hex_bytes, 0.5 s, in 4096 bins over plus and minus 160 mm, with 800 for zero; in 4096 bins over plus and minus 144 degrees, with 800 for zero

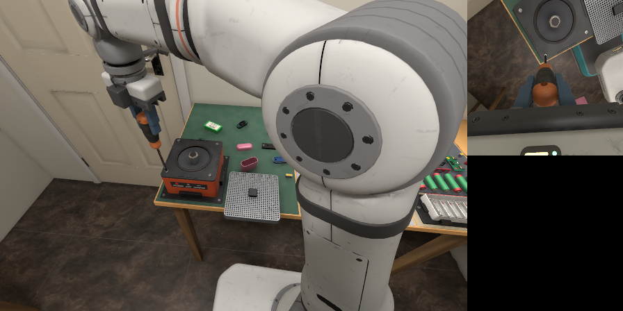R -193 311 372, 0 100 0, 86 0 -50, 31. Base. Head 8 48. Camera 579, 0 74 67, 100 0 0

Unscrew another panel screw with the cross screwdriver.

80B7F47DB7FE801AF6CDA800800800800800
